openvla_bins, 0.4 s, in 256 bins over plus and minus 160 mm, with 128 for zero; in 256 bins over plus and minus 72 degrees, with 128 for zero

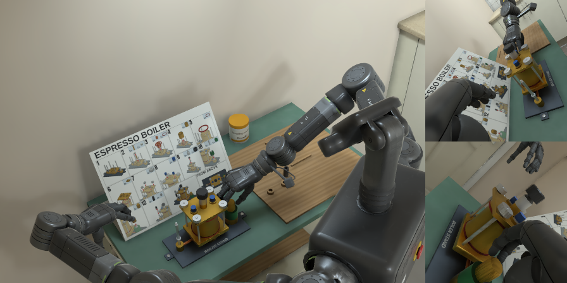R 58 187 1585, -31 72 62, -85 7 -51, 35, tips 15 22 124, 24 72 125, 6 71 125, -10 40 66, -21 39 59. L -256 245 1365, 24 57 79, -60 73 -34, 96, tips 15 12 123, 21 -106 124, 4 -106 125, -13 -107 122, -28 -104 102. Base. Camera 1281, -6 -75 -66

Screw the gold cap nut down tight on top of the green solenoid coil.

127 129 129 128 127 127 53 128 136 128 128 120 128 128 122 128 128 128 128 128 128 128 128 128 128 128 128 128 255 128 128 128 128 128 128 128 128 128 128 128 128 128 128 128 128 128 128
